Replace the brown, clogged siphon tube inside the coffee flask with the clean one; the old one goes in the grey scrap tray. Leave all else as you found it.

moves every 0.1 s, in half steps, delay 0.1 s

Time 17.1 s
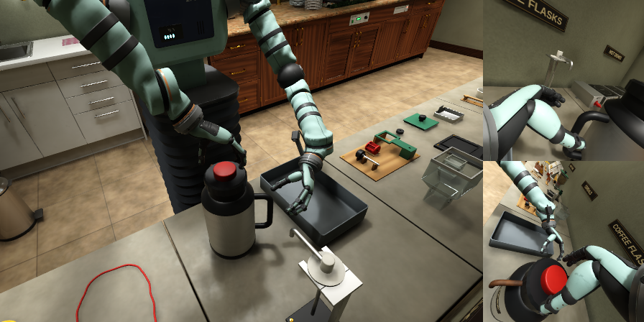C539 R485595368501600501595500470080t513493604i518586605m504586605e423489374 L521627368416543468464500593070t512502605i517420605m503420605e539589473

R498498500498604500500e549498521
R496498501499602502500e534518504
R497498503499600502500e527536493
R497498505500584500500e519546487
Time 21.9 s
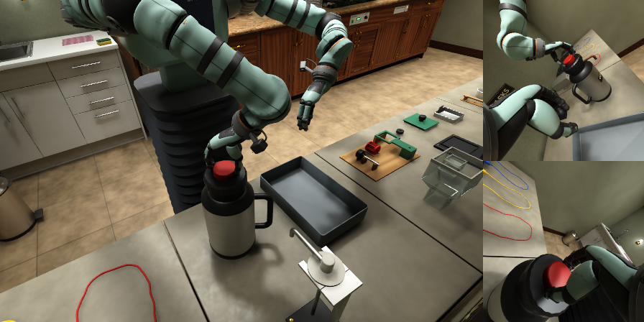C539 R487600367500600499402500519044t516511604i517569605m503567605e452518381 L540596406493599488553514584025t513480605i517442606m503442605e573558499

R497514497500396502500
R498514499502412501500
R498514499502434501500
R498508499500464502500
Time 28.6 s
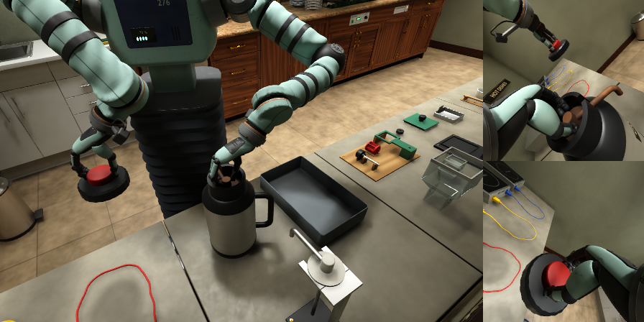C539 R421592358499600500401499488044t518511605i517569605m503566605e397500390 L486608367488599493586514549024t513480605i517442606m504444605e557565437

Lm499494501
Lt500498500i500502500m500498501
Lt500494500i500506500m500504501
Li500506500m500504500
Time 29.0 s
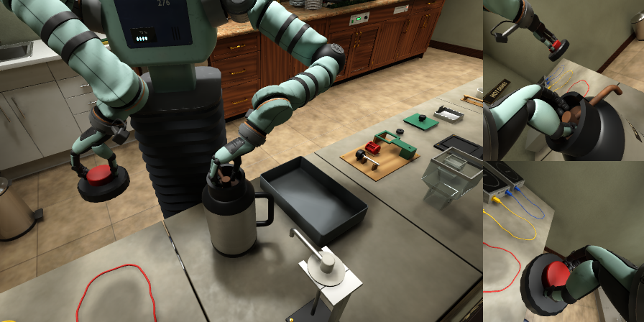C539 R421592358499600500401499488044t518511605i517569605m503566605e397500390 L486608367488599493586514549024t513479605i517442606m503443605e557565437

Lt500499500i500506500m500505500
Lt500494498i500502499m500500499
Lt500488497i500504498m500501499
Lt501481495i500507497m500502499
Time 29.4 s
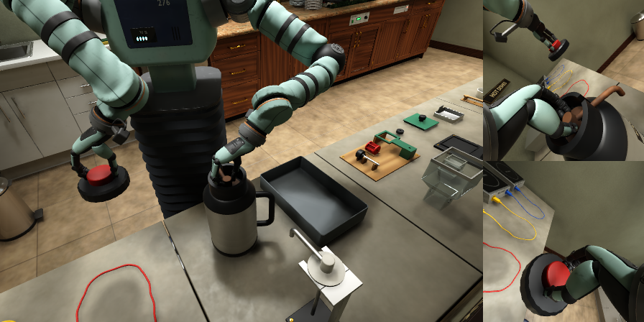C539 R421592358499600500401499488044t518511605i517569605m503566605e397500390 L486608367488599493586514549019t513480605i517449605m503448605e557565436

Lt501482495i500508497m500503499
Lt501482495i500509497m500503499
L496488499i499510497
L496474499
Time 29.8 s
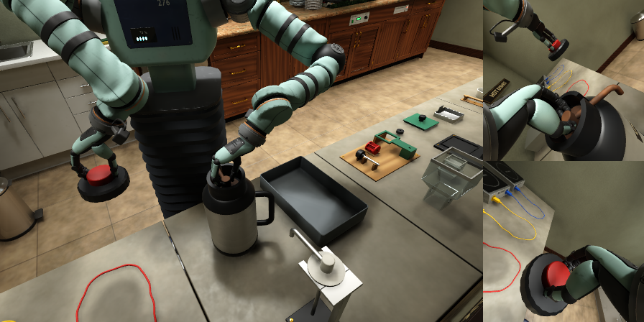C539 R421592358499600500401499488044t518511605i517569605m503566605e397500390 L486608367488599493586514550015t513476605i518448605m503449604e557564436

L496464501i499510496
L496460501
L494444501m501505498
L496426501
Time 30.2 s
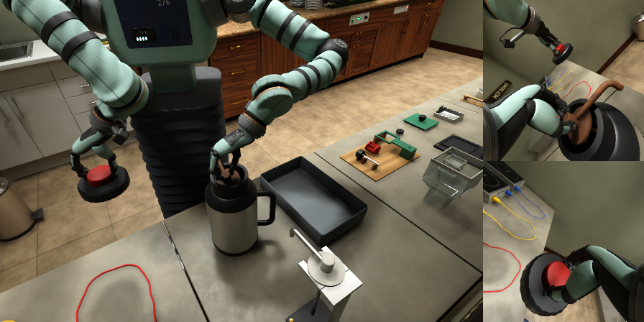C539 R421592358499600500401499488044t518511605i517569605m503566605e397500390 L486601367488599493586513549013t512475604i518450604m503448605e558561435

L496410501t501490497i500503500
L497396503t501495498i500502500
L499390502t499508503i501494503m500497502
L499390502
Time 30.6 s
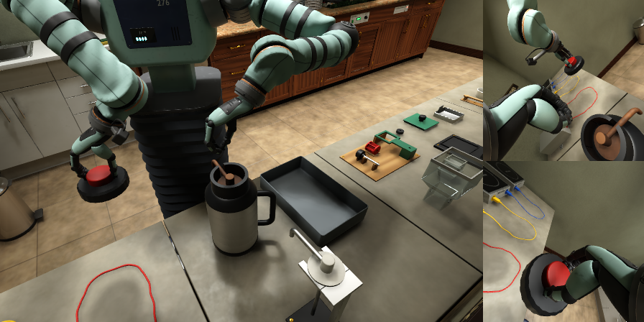C539 R421592357499600500401499488044t518511605i517569605m503566605e397499390 L486581367488599493586514549000t513463601i517455603m504452603e562551432

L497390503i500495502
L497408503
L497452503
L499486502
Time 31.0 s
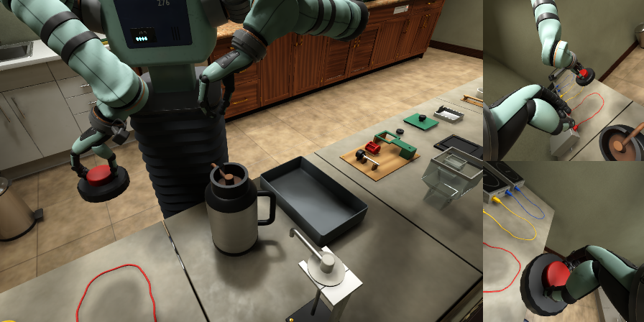C539 R421592358499600500401499488044t518511605i517569605m503566605e397499390 L486561367488599493586514549009t512471604i518450605m504449605e563538429

hold
hold
Rt503545482m501484495 L497508505t500506500i500494500m500494500
L497524505t500508500i500492500m500493500
